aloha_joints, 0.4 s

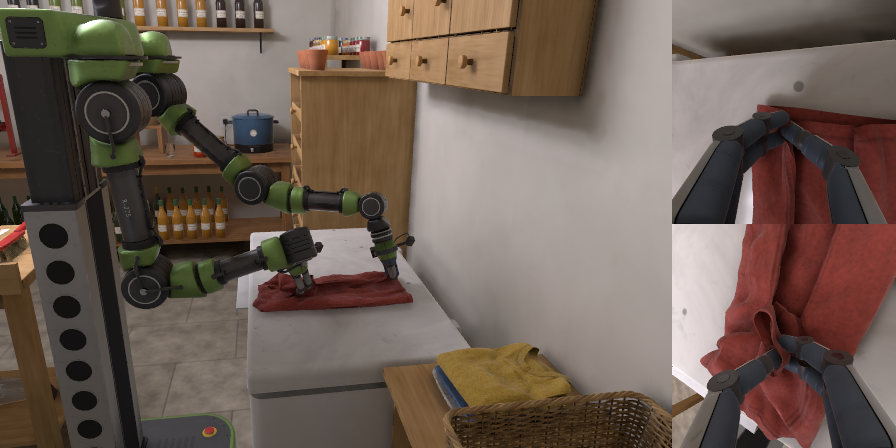R joints 0 -2 110 63 -105 79, 461 -71 895, 20 40 -89, 42 -86 -29, 0, tips 0 -4 143, 12 2 146, -12 4 146. L joints -23 44 47 10 -71 101, 737 2 882, 32 39 -86, 1 -91 -41, 0, tips 0 5 145, 12 -4 146, -12 -5 145. Torso joints 640. Base. Camera 374 -1263 1484, 14 94 -32, 99 -15 1
[-0.393, 0.765, 0.823, 0.176, -1.236, 1.767, 0.00, 0.000, 0.005, 0.145, 0.012, -0.004, 0.146, -0.012, -0.005, 0.145, 0.000, -0.036, 1.919, 1.101, -1.831, 1.377, 0.00, 0.000, -0.004, 0.143, 0.012, 0.002, 0.146, -0.012, 0.004, 0.146, 0.640, 0.000, 0.000, 0.000]

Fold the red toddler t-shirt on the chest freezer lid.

[-0.357, 0.734, 0.880, 0.311, -1.230, 1.730, 0.28, 0.000, 0.026, 0.145, 0.012, -0.025, 0.146, -0.012, -0.025, 0.146, -0.053, -0.027, 1.950, 0.969, -1.828, 1.444, 0.29, 0.000, -0.027, 0.146, 0.012, 0.026, 0.147, -0.012, 0.026, 0.147, 0.640, 0.000, 0.000, 0.000]
